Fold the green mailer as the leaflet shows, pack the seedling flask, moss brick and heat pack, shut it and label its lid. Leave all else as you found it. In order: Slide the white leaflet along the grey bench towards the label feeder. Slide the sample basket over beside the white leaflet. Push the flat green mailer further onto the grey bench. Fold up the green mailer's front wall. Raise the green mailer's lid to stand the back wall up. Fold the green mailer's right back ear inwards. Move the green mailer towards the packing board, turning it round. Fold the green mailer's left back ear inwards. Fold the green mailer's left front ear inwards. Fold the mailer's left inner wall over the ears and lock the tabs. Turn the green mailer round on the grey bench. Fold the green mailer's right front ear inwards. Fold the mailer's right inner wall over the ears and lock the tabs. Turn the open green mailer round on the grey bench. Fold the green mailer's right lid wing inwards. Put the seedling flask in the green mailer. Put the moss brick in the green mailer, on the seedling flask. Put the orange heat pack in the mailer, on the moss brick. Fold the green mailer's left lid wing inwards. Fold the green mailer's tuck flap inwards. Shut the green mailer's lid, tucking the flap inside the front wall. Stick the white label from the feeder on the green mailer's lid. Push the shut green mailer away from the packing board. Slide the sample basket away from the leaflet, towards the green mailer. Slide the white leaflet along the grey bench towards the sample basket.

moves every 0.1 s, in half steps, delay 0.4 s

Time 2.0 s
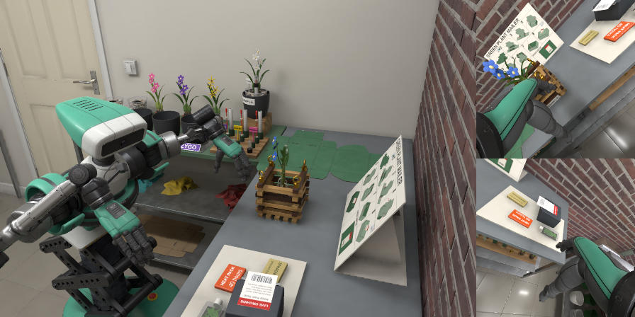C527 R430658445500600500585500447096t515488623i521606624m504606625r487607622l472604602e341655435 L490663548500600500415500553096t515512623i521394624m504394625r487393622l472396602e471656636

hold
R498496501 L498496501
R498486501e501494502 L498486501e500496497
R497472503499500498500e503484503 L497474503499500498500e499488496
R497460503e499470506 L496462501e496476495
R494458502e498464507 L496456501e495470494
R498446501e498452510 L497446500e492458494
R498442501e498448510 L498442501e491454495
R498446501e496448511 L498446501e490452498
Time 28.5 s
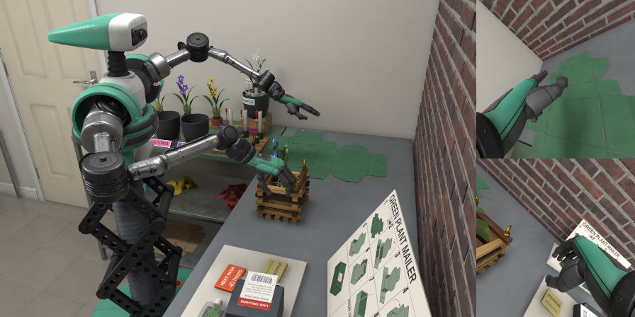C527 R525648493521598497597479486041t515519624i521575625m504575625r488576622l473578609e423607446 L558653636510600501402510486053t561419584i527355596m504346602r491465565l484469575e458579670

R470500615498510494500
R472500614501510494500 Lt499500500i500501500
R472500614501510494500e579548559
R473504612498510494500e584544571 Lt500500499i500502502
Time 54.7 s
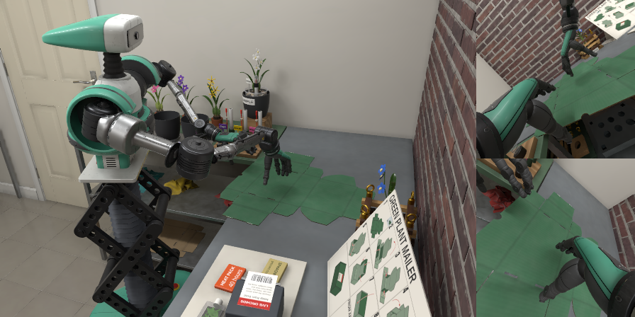C527 R528682570492599489555514582096t515487623i521604625m504606625r487607622l472601604e469619490 L501681617553581476426558533096t515512623i521397625m504394625r487393622l473398604e414611693

Le493506501
Le487512500
Le483514501
hold
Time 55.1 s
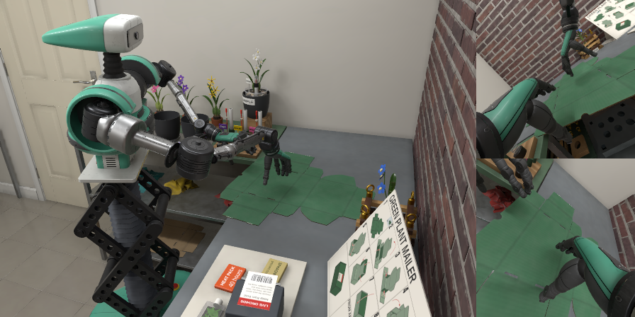C527 R528682570492599488555514582096t515487623i521604625m504606625r487607622l472601604e468619490 L502681617553581476426558533096t515512623i521397625m504394625r487393622l473398604e414611693

Le486514499
Le483518498
Le482516500
Le485518497
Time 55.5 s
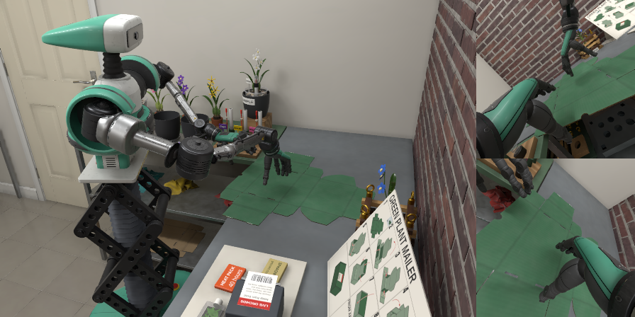C527 R528682570492599489555514582096t515487623i521604625m504606625r487607622l472601604e468619490 L501681617553581476426558534096t515512623i521397625m504394625r487393622l473398604e412613693

Le482518497
Le481522495
Le476522496
Le477526493
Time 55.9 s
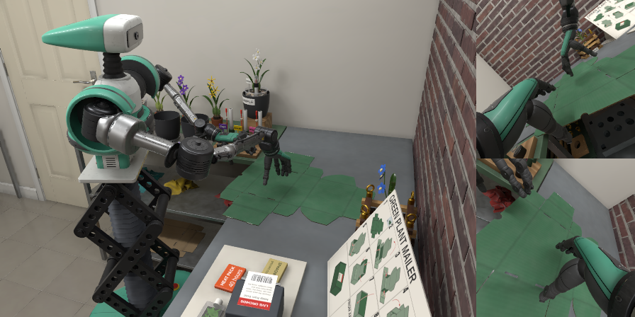C527 R528682570492599489555514582096t515487623i521604625m504606625r487607622l472601604e468619490 L501681617553581476426558534096t515512623i521397625m504394625r487393622l473398604e409616693

L500498500e475528492
Le471532490
L500498500e469534487
Le470532486
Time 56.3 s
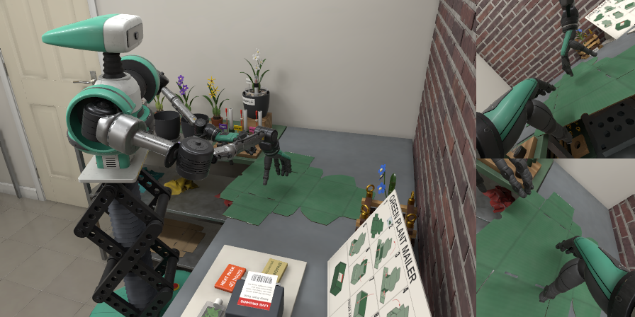C527 R528682570492599489555514582096t515487623i521604625m504606625r487607622l472601604e468619490 L501681617553581476426558534096t515512623i521397625m504394625r487393622l473398604e405620692

Le476528486
hold
hold
hold
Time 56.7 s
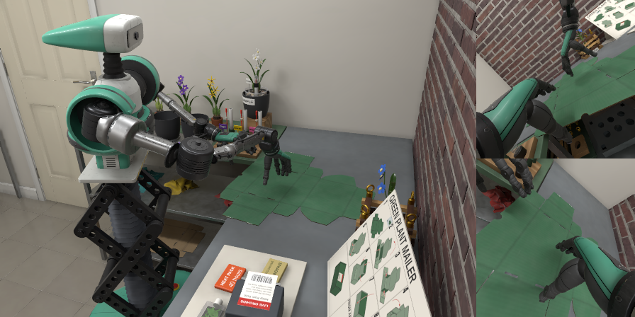C527 R528682570492599489555514582096t515487623i521604625m504606625r487607622l472601604e469619490 L501681617553581476426558534096t515512623i521397625m504394625r487393622l473398604e399626690

R496528495 Lt500497501i500502500m500503500r500503500l499504502
R492554491 L500502500499500498500t500492501i500507500m500509500r500509500l500508504
R491554489 L498520494495500491500t500489501i500509500m500512500r500511500l500511505
R496530495 L496542488493500485500t500488500i500507499m500512500r500511500l500512503e433598431
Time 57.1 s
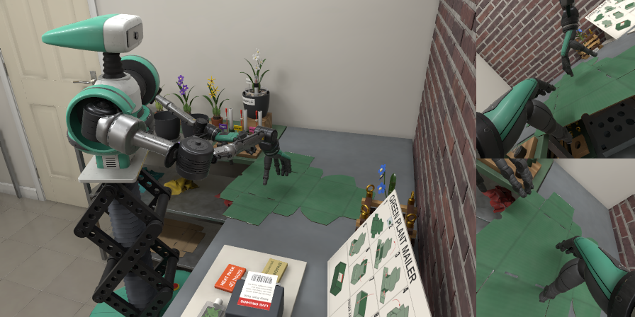C527 R528682570492599489555514582096t515487623i521604625m504606625r487607622l472601604e468619490 L501681617553581476426558534096t515512623i521397625m504394625r487393622l473398604e396629688

R497518500 L493558485492498481500t500489500i500509499m500512500r500511500l500512501e409628386
R498516501 L503560487493498482500t500488500i500511500m500512500r500511500l500511500e414630348
R499518498 L510564490493498485500t500487500i500512500m500512500r500511500l500503500e438616329
R502520499 L526540481494500487500t500488500i500511500m500511500r500512500l500503500e485578371
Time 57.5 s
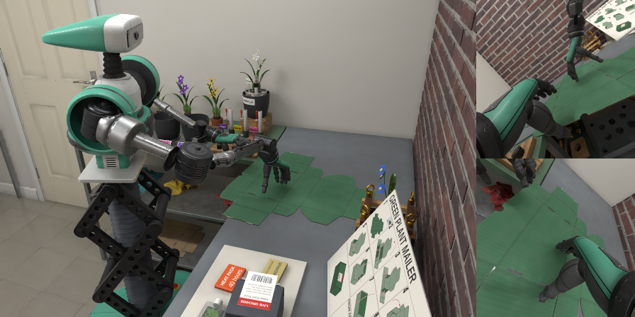C527 R527690569492599489555514582096t515487623i521604625m504606625r487607622l472601604e467622490 L501684616556579474428561533082t515502625i521407626m504404625r487403622l473409608e394633686

R502524499 L540518473496500493500t500495500i500503500m500501500r500507500l499500500
R499524498m500501501 L541500477t501481497i500510499m500505499r500505500l500502500
R497524497 L524498491t500498500i500502500m500503500
Rm499503502 Lt500491498i500507499m500505499
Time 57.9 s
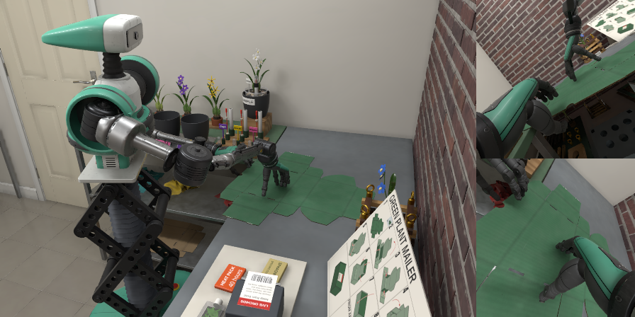C527 R527693569492599489555514583096t515487623i521604625m504606625r487607622l472601604e467624490 L503696614565570471436571529053t515487624i521420626m504419625r487417622l473420609e378657659

R496522495494500505500 L503498500t499507501i500498500m500501500
Rm499504502 Li500498500
Rm499505501 Lt500507501
R499522496m499505501 Lt500502500
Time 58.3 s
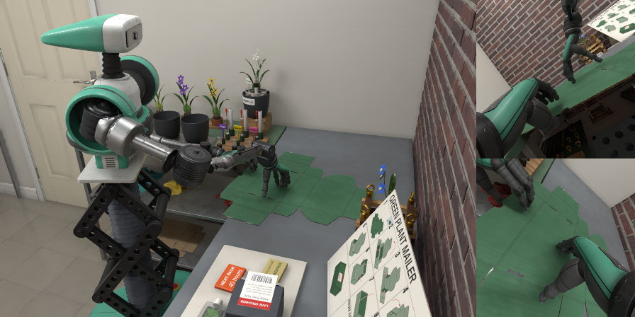C527 R527694570494599491555510583096t515487623i521604625m505604624r487607622l472601604e466625490 L508696611566569470437572528036t516477624i521427625m504424625r487424622l473422609e383663652

Rm499506501 L506502501
L508504501
Rm499507501
hold
Rm499508501
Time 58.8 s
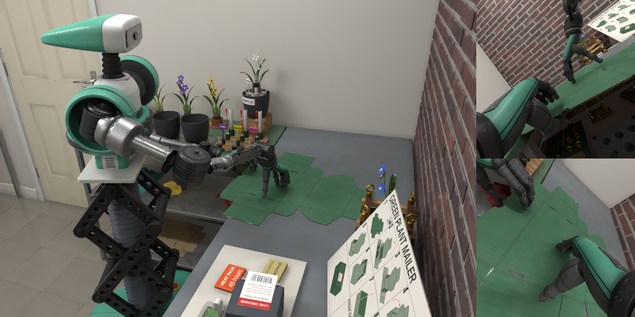C527 R527694570495600492555510583096t515487623i521604625m504604625r487607622l472601604e466625490 L508696610566569470437572528042t515482624i521426625m504425625r487424622l473422609e383663652

hold
Rm498509500 L504500502
L509486498504502507500
Rm498510499 L514466491506504513500
Rm498510499 L514458491508506519500
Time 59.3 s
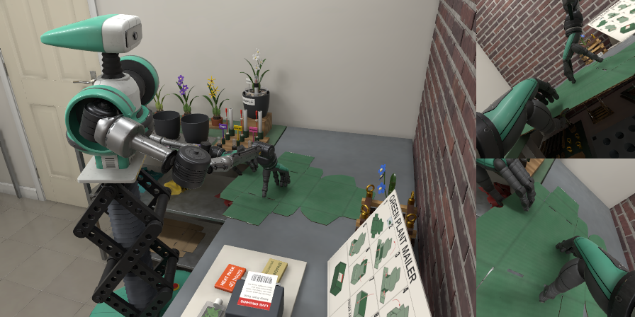C527 R527694570495600492555510583096t515487623i521604625m504604625r487607622l472601604e466625490 L509696610566569470437573528041t515482624i521425625m504425625r487424622l473422609e383663652

L513466494509502524500e627368634
Rm499510499 L517476499513500528500t502495500e616380586
L522478498517498533500t502494500e600404547
L526478494518500534500t503493500e591422526
